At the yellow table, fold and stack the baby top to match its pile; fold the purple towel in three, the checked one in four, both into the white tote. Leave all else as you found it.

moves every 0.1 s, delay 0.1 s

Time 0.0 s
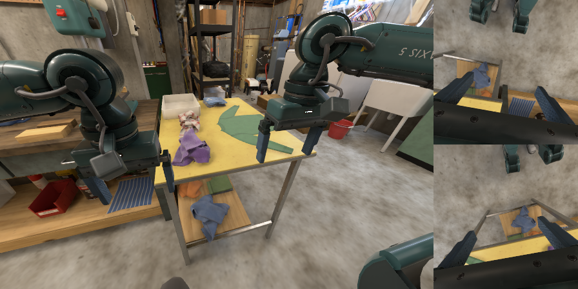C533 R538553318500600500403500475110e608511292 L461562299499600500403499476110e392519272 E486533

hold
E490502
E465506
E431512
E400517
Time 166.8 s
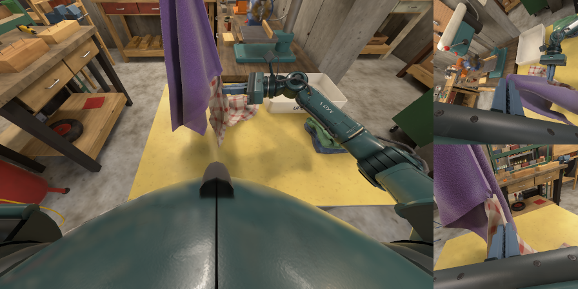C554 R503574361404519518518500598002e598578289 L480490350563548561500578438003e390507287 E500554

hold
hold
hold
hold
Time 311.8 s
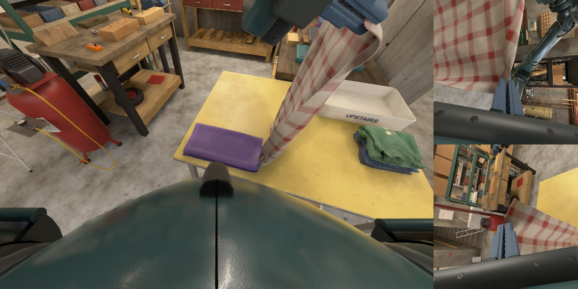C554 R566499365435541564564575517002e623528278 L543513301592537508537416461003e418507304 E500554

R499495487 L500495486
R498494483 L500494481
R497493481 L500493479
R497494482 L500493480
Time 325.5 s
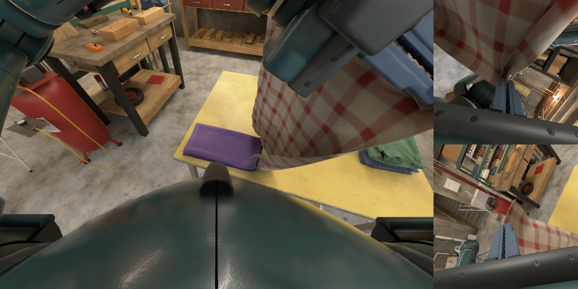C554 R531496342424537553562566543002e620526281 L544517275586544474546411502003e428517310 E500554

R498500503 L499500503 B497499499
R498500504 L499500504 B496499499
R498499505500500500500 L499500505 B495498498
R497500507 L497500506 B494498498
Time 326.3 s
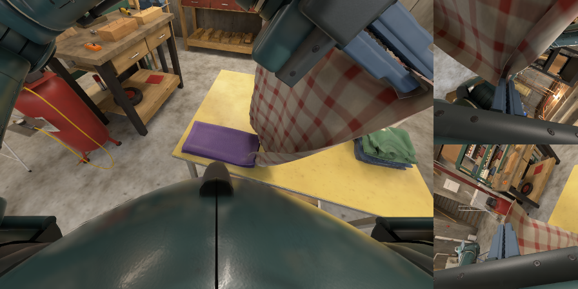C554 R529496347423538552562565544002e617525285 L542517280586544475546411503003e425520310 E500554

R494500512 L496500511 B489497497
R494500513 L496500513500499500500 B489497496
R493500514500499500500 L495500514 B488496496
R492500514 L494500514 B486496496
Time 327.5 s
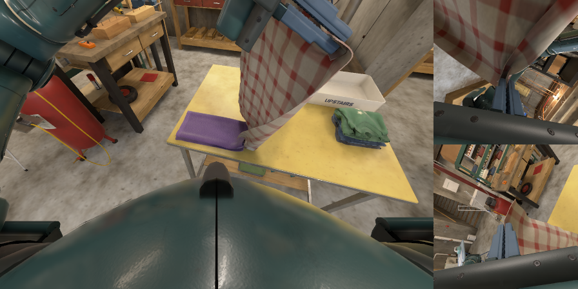C554 R519496365422538550561565545002e605524298 L535517299587544478546411504003e419527310 E500554

R491500518 L493501518500499500500 B483496495
R491499516501499501500 L493500516 B484496496
R491500515 L493500516500499500500 B484496496
R492501516500499500500 L493500516 B485496496
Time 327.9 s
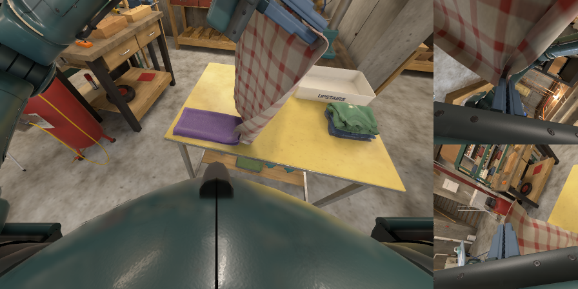C554 R515496373421537549560565546002e598523302 L532517307587544479545411504003e417530310 E500554

R492500516 L493501516 B485496496
R491499515 L493500515500499500500 B486496496
R492500514 L494500514 B486496496
R492500514500499500500 L495500514 B487496496
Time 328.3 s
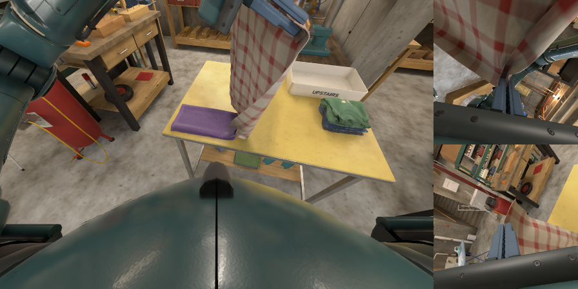C554 R512496379421538548559565547002e592522305 L529517314588544480545411505003e416531310 E500554

R493500513 L495501513499499500500 B487496496
R493500512 L494501512 B488497497
R494500510 L495500510500499500500 B489497497
R494500509 L495499510 B491497497
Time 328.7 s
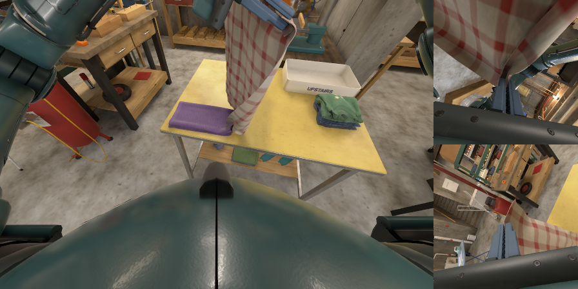C554 R508496385420538547559566547002e585520308 L526518320588543481545411506003e415532309 E500554

R495500510501499500500 L496500510 B491497497
R495500509 L497501508 B492498498
R496500506 L497500506 B493499498
R496499505 L497500505 B495499499
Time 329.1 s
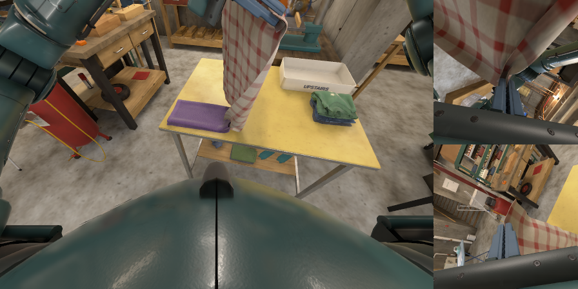C554 R506496389420538546558565548002e580519309 L524517324588544481545411506003e415533309 E500554

R498500505 L498500504 B496499499
R498500504 L499500504500499500500 B497499499
R499500502
B499499500
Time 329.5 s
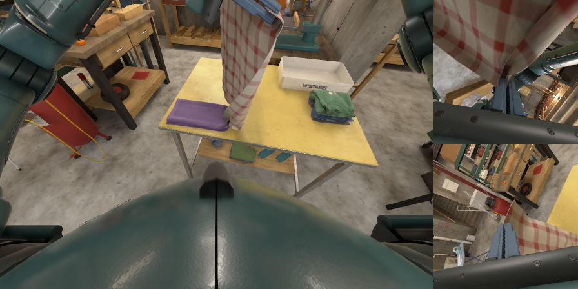C554 R505496391420538546559565548002e578518310 L523517326588543482545411506003e415533309 E500554

hold
hold
L500500500
hold
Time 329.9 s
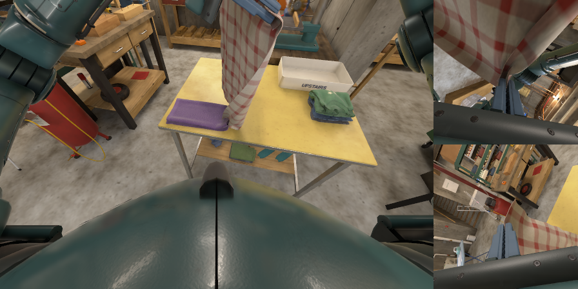C554 R505496391420537547559565548002e578518310 L523517326588544482545411506003e415533309 E500554

hold
hold
hold
hold
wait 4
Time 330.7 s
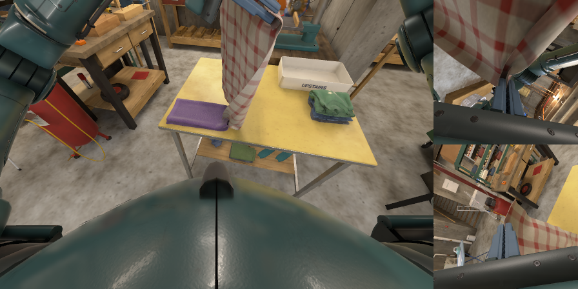C554 R505496391420537547559565548002e578518310 L523517326588544482545411506003e415533309 E500554

hold
R504501499500501500500 L499501498501500500500
R510503498499503500500 L497502495502501500500
R517505497498505500500 L495503492504502500500
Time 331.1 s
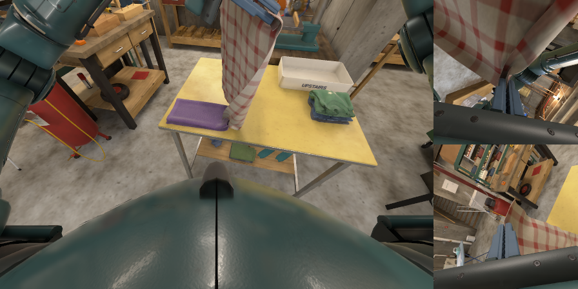C554 R506497391421538548559565547002e579518310 L523518325588544483545411505003e415533309 E500554

R523507495498507500500 L494504489506503499500
R526508492498508500500 L493505487506503499500
R526509490498508500500 L492506487506503500500
R526509488498508499500 L491506487507503500500
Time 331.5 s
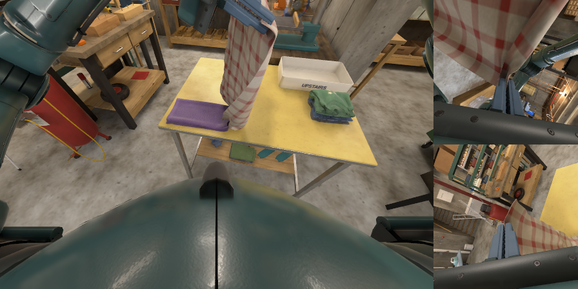C554 R516500388426539555564566539002e589521306 L520520320588544483544411496003e411534308 E500554

R526509486497508499500 L492506486507503499500
R526509484497509500500 L492506486507503499500
R525509483497509500500 L492506487506503500500
R525510481497508500500 L492507487506503500500
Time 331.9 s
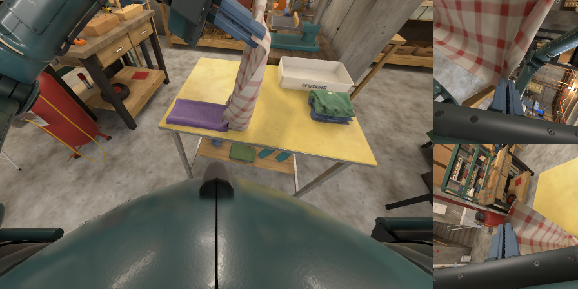C554 R527504382434542563569567527002e601523300 L516522315588545484543411485003e406537305 E500554

R525511479497508499500 L492507487507503499500
R525511477497508499500 L492507487507503499500
R524510476498508500500 L493507487507503500500
R524511475497508500500 L494508487507503500500
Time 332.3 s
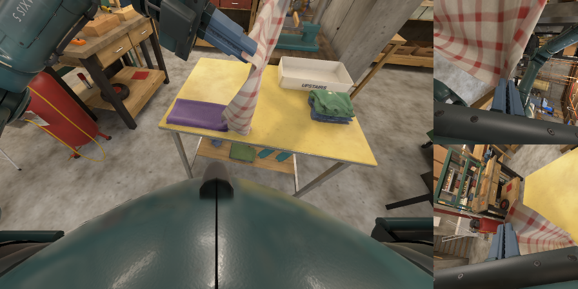C554 R540509371444545569572568514002e615526288 L513526308587547485542413472003e401539302 E500554

R524511473497508500500 L495508487507504500500
R523511471496509501500 L495508487507505500500
R523512470495509503500 L495509486508505500500
R522512469495508504500 L495509486509505500500
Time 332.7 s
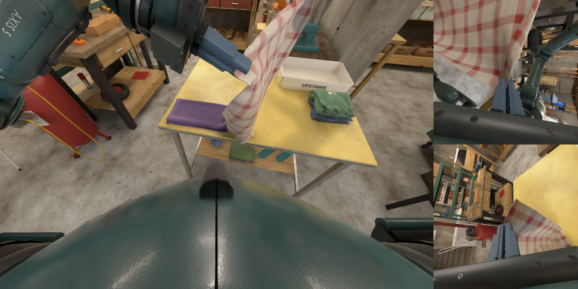C554 R549514360452548573572569503002e622528279 L511529303586548485540417462003e398541301 E500554

R520512467495508503500 L495509486509506500500
R519512466495508503500 L495510486509506500500
R518513465495508504500 L495510486510505499500
R518514463495508504500 L495511486510505499500
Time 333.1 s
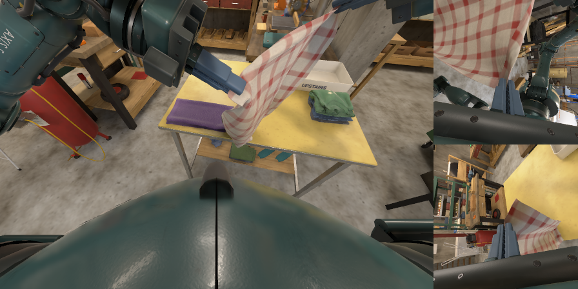C554 R559520344459551576567573487002e631531260 L508534297586550485535424445003e395543298 E500554

R517514462495509503500 L495511485509506500500
R515515462495509503500 L496512485509506500500
R514515461495508503500 L496513486509506500500
R514514461495508503500 L496512486509505500500
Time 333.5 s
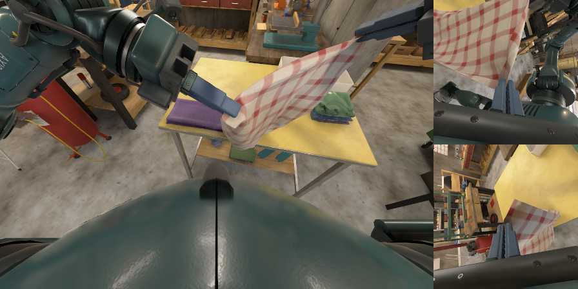C554 R565526329465554577562575475002e634533246 L507539291585551485530431434003e393545296 E500554

R512514463496508503500 L497511486508505500500
R509511472497506503500e499507467 L498509490506504500500
R506507482497503502500e498507480 L499506494504502500500
R504503492 L499503497
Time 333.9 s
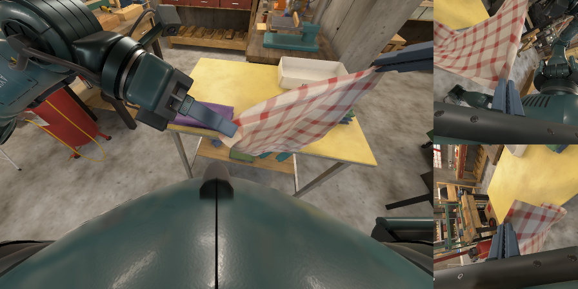C554 R569532314471557577555576465002e634536226 L506543286584553486525440424003e391547294 E500554

hold
hold
hold
hold
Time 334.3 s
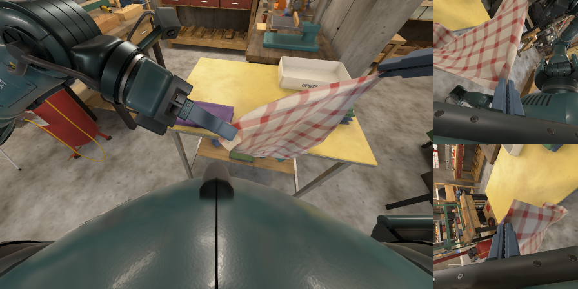C554 R569533313471558576555575464002e634536225 L506544286584553486525440424003e391547294 E500554

hold
hold
hold
hold
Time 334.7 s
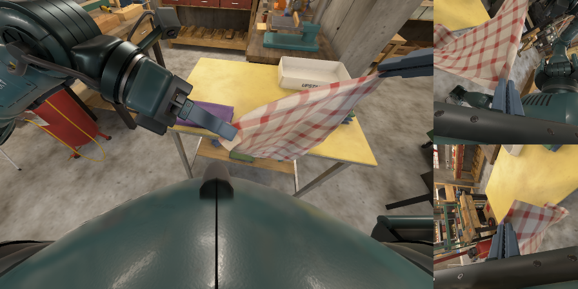C554 R569533313471558576555575464002e634536225 L506544286584553486525440424003e391547294 E500554

hold
hold
hold
hold
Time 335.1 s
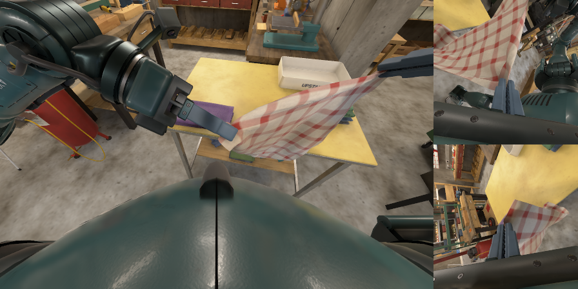C554 R569533313471558576555575464002e634536225 L506544286584553486525440424003e391547294 E500554

hold
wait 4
R506499502501500499500 L505500499
R512500503501500498500 L512501498500499501500
R520501506501499497500 L522501497499497501500
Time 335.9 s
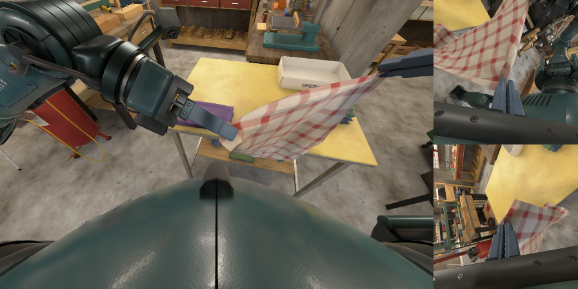C554 R570533314471557577555575465002e634536225 L507544286584553486525440424003e392547295 E500554

R527502508502498496500 L529502498499496500500
R530502511502498495500 L534502499499496500500
R531502512502498495500 L536502499499495500500
R531502514502498495500 L536503501499495500500
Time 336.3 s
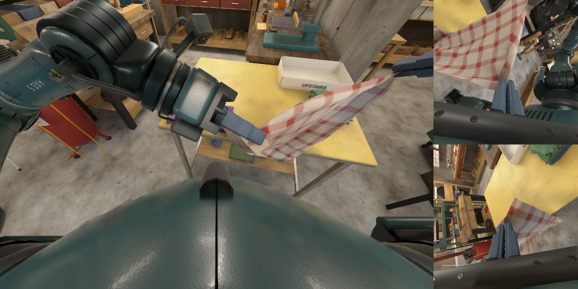C554 R580534317472557577560573467002e632537219 L518545285584553490529440426003e403544303 E500554

R530503515501498495500 L536503503499495500500
R530503517501498495500 L536503505499495500500
R530503519502498495500e502502507 L536503507499495500500e535493511
R528503520502498495500 L535502509499495500500
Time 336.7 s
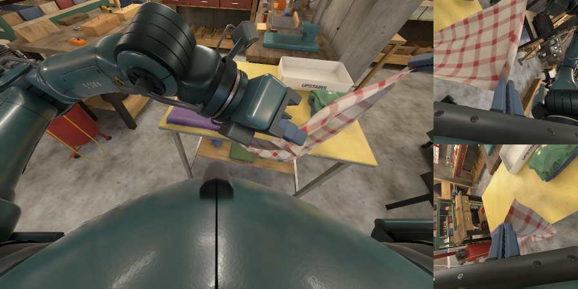C554 R593535323473558577566569471002e632537218 L534546286584553495534439429003e420542311 E500554

R526503519502499495500 L532502510499496500500
R519503515501499496500 L524502508499497500500
R513501511501500497500 L516501505500497500500
R506500505 L508500503
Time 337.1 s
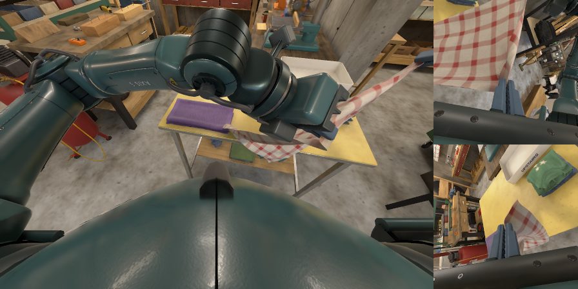C554 R603536331474558578571565475002e633537222 L547548290585553499538438431003e432540314 E500554

R502500502
hold
hold
hold
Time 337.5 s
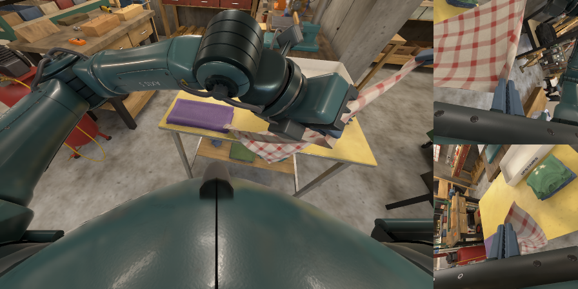C554 R605537333475557578572565475002e633537223 L550548290585553501539439432003e434540314 E500554

hold
hold
hold
hold
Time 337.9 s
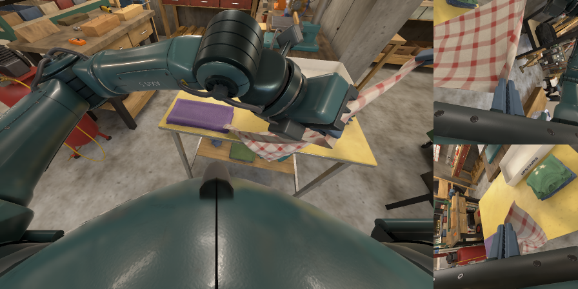C554 R605537333475557578572565475002e633537223 L550548290585553501539439432003e434540314 E500554

hold
hold
hold
L500500500499500500500
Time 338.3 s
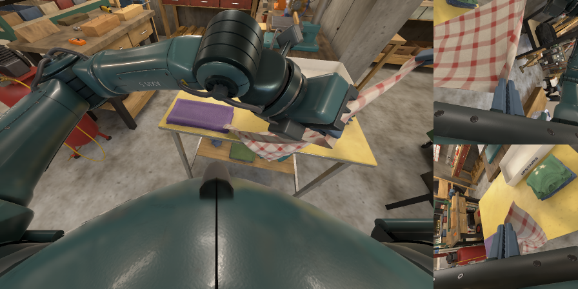C554 R605537333475557578572565475002e633537223 L550548290585553501539439432003e434540314 E500554

hold
hold
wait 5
R499499501
R497498506501499499500 L501499501499499500500
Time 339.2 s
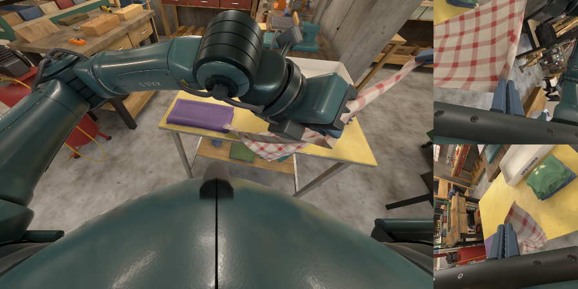C554 R605537333475557578572565475002e633537223 L550548290585553500539438432003e434540314 E500554

R493496512502498497500 L502498502498498500500
R488493522502497495500 L504497504497497500500
R483490530503496494500 L507497507497496500500
R482490533504495493500 L509497509497495499500
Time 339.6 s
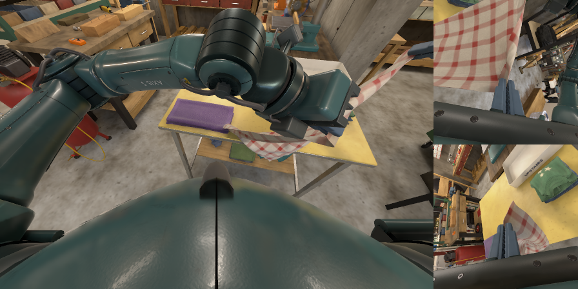C554 R601534340475557579576561480002e635535234 L551547292585553502541436435003e436540314 E500554

R482490533504495493500 L511497510496495499500
R483490531504495493500 L512497511496495500500
R484491530505495493500 L512497512496495500500
R484492529505494493500 L513497512496495500500
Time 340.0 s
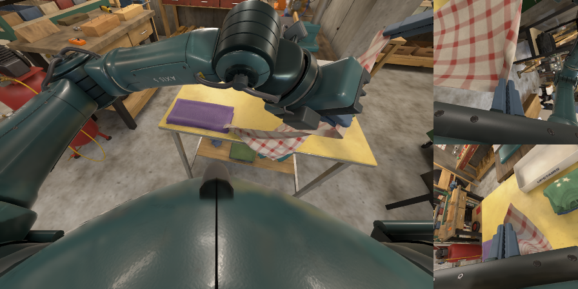C554 R594530352475555580583555488002e634534246 L555546296585553505545433441003e439540314 E500554

R485493528504494493500 L513497513496495500500
R487494526503496493500 L514497515496494500500
R489494526503497494500 L515498516495494499500
R490493527504496494500e491492524 L516498518495494499500
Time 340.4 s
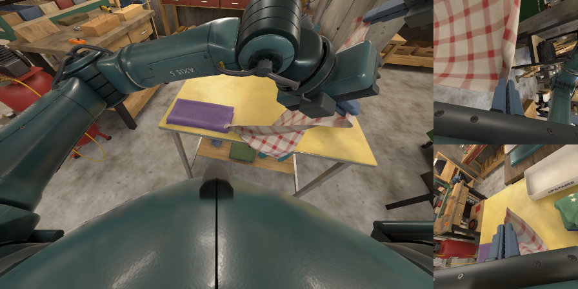C554 R587527366474553581589545498002e630532263 L562545302584553509550429450003e446540314 E500554

R491494527504496494500e491493523 L516497520495494499500e514496500
R493494527503496494500 L517497522495494499500e513495499
R494496528503496494500 L517498524495494499500
R495495529503497495500 L517498526495494499500
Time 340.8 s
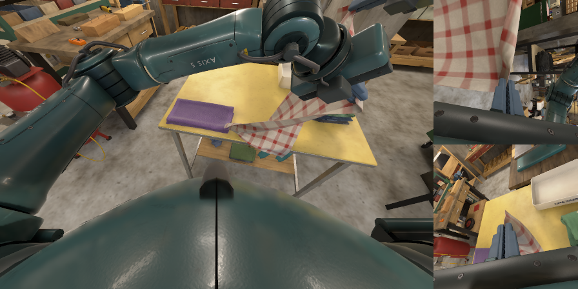C554 R583524377474552582592538505002e627530271 L568544310584553511553425459003e451538314 E500554

R496496528503497495500 L516497525495494499500
R498497521503498496500 L512498519496495499500
R499498513502498497500 L507498513498497500500
R499499506 L503499506
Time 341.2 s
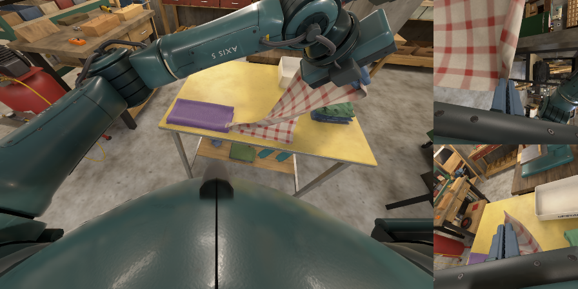C554 R582523388474550583594531511002e621529280 L575543320584553514555422469003e457538313 E500554

hold
L500500500
hold
hold
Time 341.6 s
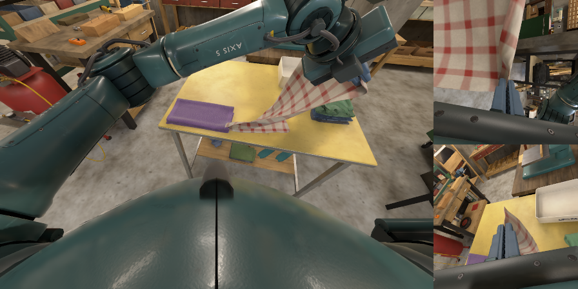C554 R581522390474550583595530512002e621529281 L576542322583553515555422470003e458538313 E500554

hold
hold
hold
hold
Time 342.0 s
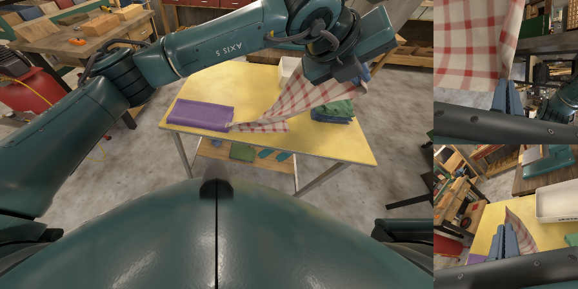C554 R581523390474550583595530512002e621529281 L576542322583553515555422470003e458538313 E500554

hold
hold
hold
hold
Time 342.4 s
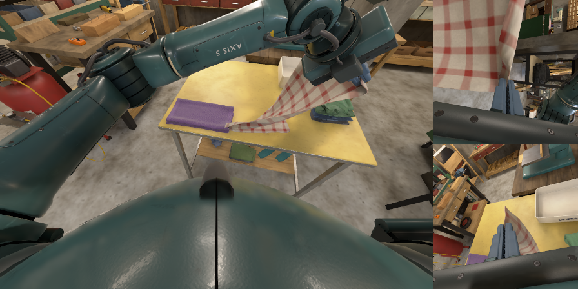C554 R581523390474550583595530512002e621529281 L576542322583553515555422470003e458538313 E500554

hold
hold
hold
hold
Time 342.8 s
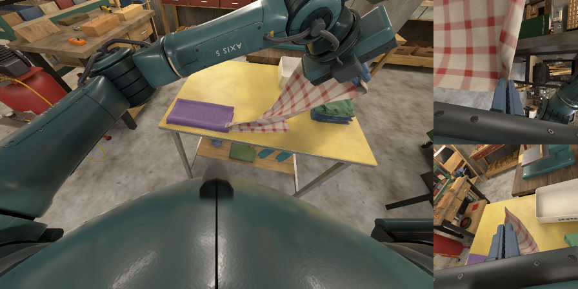C554 R581523390474550583595530512002e621529281 L576542322583553515555422470003e458538313 E500554

hold
hold
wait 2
R496497501500499500500 L499498501500499499500
R491493501501498501500 L497497501499499499500
